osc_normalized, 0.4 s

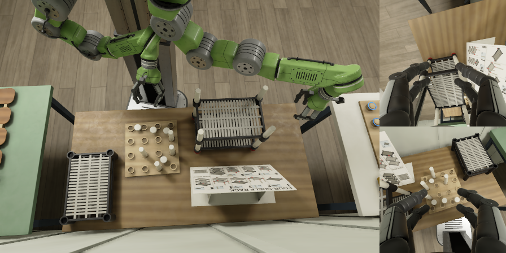R 258 123 341, 59 0 -81, -1 -100 0, 58, tips 18 -37 147, 18 37 147, -18 37 147, -18 -37 147. L 182 747 364, 0 -12 -99, 100 1 0, 51, tips 18 34 147, 18 -34 147, -18 -34 147, -18 33 147. Base. Camera 663 361 1266, -33 -5 -94, -19 98 2

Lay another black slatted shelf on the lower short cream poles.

[0.000, -0.003, 0.000, 0.000, 0.000, 0.000, 0.07, 0.000, 0.000, 0.000, 0.000, 0.000, 0.000, 0.000, 0.000, 0.000, 0.000, 0.000, 0.000, 0.002, -0.003, 0.001, 0.000, 0.000, 0.000, 0.18, 0.000, 0.000, 0.000, 0.000, 0.000, 0.000, 0.000, 0.000, 0.000, 0.000, 0.000, 0.000, 0.049, -0.197, -0.335]
